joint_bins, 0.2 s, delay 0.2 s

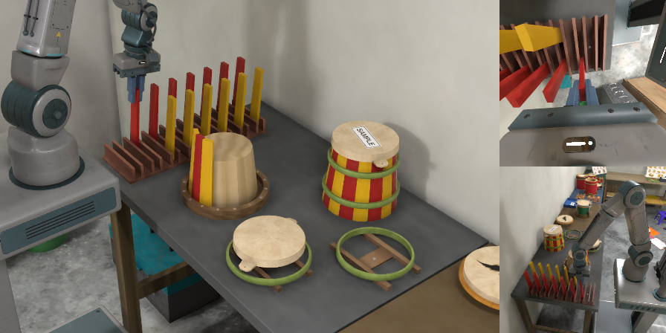R joints -15 17 7 130 6 37 110, 383 148 170, -11 6 -99, -99 4 11, 10. Torso joints 524. Camera -479 -1368 1071, 53 65 -54, 78 -63 1

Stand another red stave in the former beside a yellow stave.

137 114 125 130 128 141 112 0 128
